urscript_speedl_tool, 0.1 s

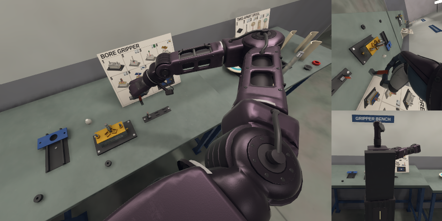R -120 425 359, -20 91 36, -89 -2 -46, 3, tips 15 27 90, 16 47 92, 5 38 54, -9 35 48, -18 34 44. Base. Camera 617, 0 83 56, 100 0 0

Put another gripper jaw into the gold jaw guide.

speedl(in_tool([0.002, 0.006, -0.003, 0.00, 0.00, 0.00]), a=5)
rq_move(255)
set_thumb([0.000, 0.000, 0.000])
set_index([0.000, 0.000, 0.000])
set_middle([0.000, 0.000, 0.000])
set_ring([0.000, 0.000, 0.000])
set_little([0.000, 0.000, 0.000])
set_base([0.008, 0.292, -0.32])
